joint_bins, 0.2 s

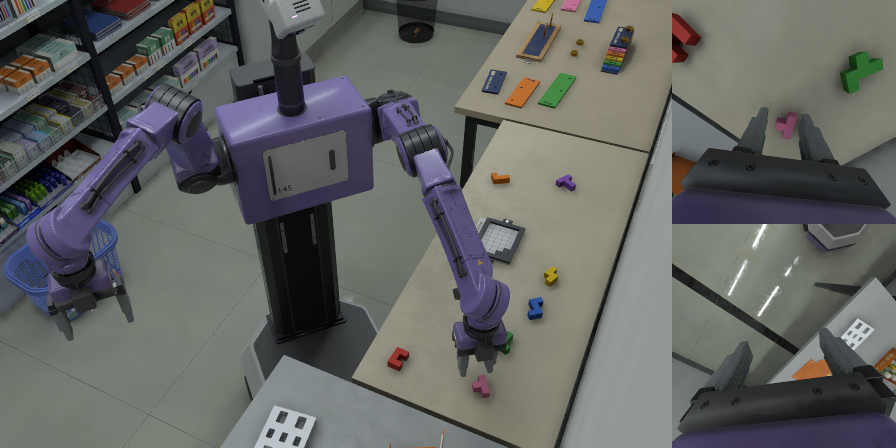R joints 152 1 -45 76 50 -100 -13, 465 -496 299, 1 0 -100, 0 100 0, 94. L joints 115 -12 -7 50 35 -77 12, 651 168 47, 1 0 -100, 22 98 0, 44. Torso joints 703. Base. Camera 1347 -318 1233, -70 21 -69, 34 94 -6

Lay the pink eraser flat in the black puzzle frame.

135 125 126 137 127 131 123 255 141 126 129 147 127 138 122 119 128 128 128 128
